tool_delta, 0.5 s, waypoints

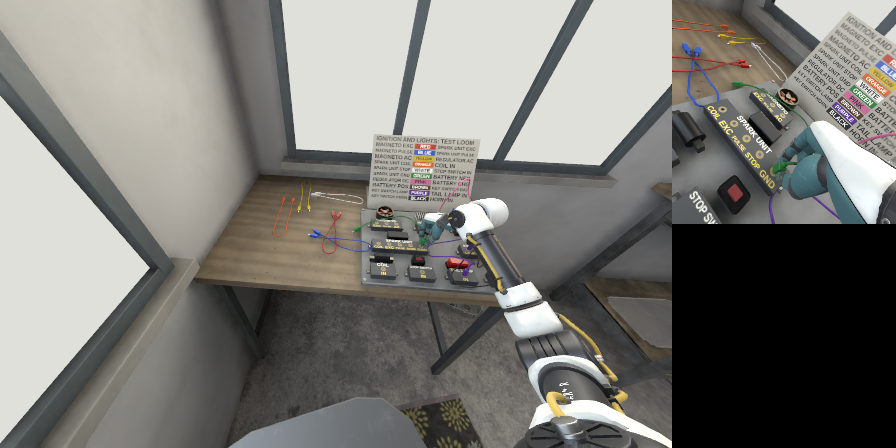R 304 531 516, -13 99 -3, -30 -1 95, 0, tips 9 38 123, 16 58 126, 6 45 62, -10 43 56, -22 41 51. Base. Camera 594, 1 67 74, 100 -2 0

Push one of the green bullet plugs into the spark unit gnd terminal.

R500498506502500500508t503492501i499507499m500497505r500499502l501498503 B500500500
